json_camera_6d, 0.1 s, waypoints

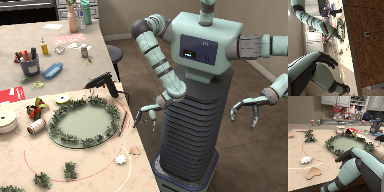R -5 129 1095, -23 97 -2, -94 -22 28, 46, tips 13 -2 104, 13 77 107, 5 36 62. L 357 94 968, -37 92 -15, 92 35 -15, 56, tips 12 -5 105, 18 -73 105, 4 -73 105. Camera 823, 1 -80 -60
{"right": {"position": [-0.005, 0.129, 1.095], "rotation": [-0.265, -0.083, -0.961, -0.936, -0.219, 0.277], "gripper": 0.046, "thumb": [0.013, -0.002, 0.104], "index": [0.013, 0.077, 0.107], "middle": [0.005, 0.036, 0.062]}, "left": {"position": [0.357, 0.094, 0.968], "rotation": [0.087, 0.195, 0.977, 0.924, 0.351, -0.152], "gripper": 0.056, "thumb": [0.012, -0.005, 0.105], "index": [0.018, -0.073, 0.105], "middle": [0.004, -0.073, 0.105]}}

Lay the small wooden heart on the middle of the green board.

{"right": {"position": [-0.004, 0.144, 1.107], "rotation": [-0.262, -0.086, -0.961, -0.934, -0.226, 0.275], "gripper": 0.046, "thumb": [0.013, -0.002, 0.105], "index": [0.013, 0.080, 0.106], "middle": [0.005, 0.036, 0.062]}, "left": {"position": [0.356, 0.109, 0.980], "rotation": [0.091, 0.205, 0.975, 0.923, 0.350, -0.160], "gripper": 0.056, "thumb": [0.012, -0.005, 0.105], "index": [0.018, -0.073, 0.105], "middle": [0.004, -0.074, 0.105]}}
